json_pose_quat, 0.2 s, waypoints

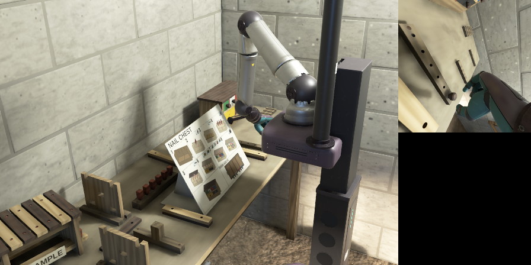R 292 -261 69, -49 -10 -87, 20 -98 0, 21, tips 15 22 124, 15 72 126, 7 44 74, -10 41 66, -21 39 59. Base. Camera -397 1360 930, 50 -75 -43, -84 -54 -3
{"arm": {"position": [0.292, -0.261, 0.069], "rotation": [0.026, 0.961, 0.099, -0.257], "gripper": 0.021, "thumb": [0.015, 0.022, 0.124], "index": [0.015, 0.072, 0.126], "middle": [0.007, 0.044, 0.074], "ring": [-0.010, 0.041, 0.066], "little": [-0.021, 0.039, 0.059]}, "base": [0.000, 0.000, 0.000]}

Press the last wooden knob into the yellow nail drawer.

{"arm": {"position": [0.291, -0.263, 0.048], "rotation": [0.027, 0.960, 0.103, -0.257], "gripper": 0.020, "middle": [0.007, 0.043, 0.073]}}
